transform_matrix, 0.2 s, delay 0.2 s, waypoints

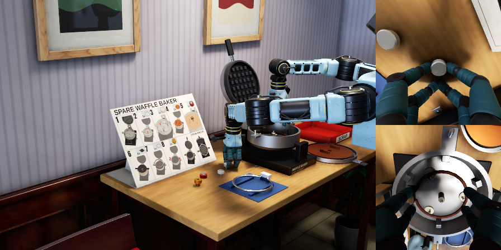R 509 -27 171, 0 0 -100, -100 -8 0, 82, tips 19 -49 131, 19 49 131, -19 49 131, -19 -49 131. L 558 191 16, 0 -1 -100, 81 -58 1, 18, tips 19 18 130, 19 -17 130, -19 -5 130, -19 5 130. Base. Camera -495 1502 664, 68 -68 -28, -71 -71 1
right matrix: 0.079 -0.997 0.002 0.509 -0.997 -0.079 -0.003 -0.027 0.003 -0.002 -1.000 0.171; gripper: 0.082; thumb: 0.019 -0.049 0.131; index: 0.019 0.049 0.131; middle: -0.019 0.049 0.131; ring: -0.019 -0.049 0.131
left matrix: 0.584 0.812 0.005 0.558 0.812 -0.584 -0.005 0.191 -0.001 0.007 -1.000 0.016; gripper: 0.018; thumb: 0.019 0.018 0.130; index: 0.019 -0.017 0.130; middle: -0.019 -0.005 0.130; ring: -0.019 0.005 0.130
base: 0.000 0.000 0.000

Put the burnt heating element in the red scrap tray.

right matrix: -0.009 -1.000 0.001 0.502 -1.000 0.009 0.005 -0.003 -0.005 -0.001 -1.000 0.158; middle: -0.019 0.050 0.131; ring: -0.019 -0.051 0.130
left matrix: 0.580 0.814 0.004 0.558 0.814 -0.580 -0.005 0.191 -0.002 0.006 -1.000 0.015; gripper: 0.002; thumb: 0.019 0.004 0.125; index: 0.019 0.004 0.121; middle: -0.019 0.015 0.118; ring: -0.019 -0.015 0.119
base: 0.000 0.000 -0.001
